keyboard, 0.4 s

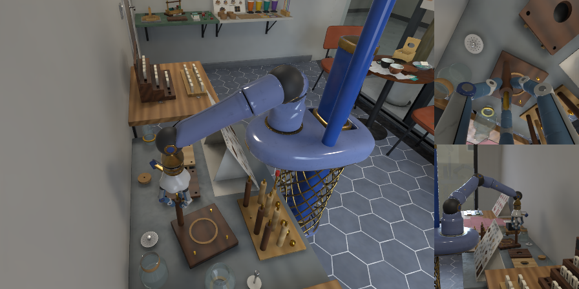R -116 655 493, 0 100 0, 91 0 40, 16, tips 0 -17 146, 14 7 147, -14 8 146. Base. Camera 815, 1 64 77, 100 -2 0

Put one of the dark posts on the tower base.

> a1 q3 x1 thumb 0 -14 6 index 18 7 9 middle -17 10 9
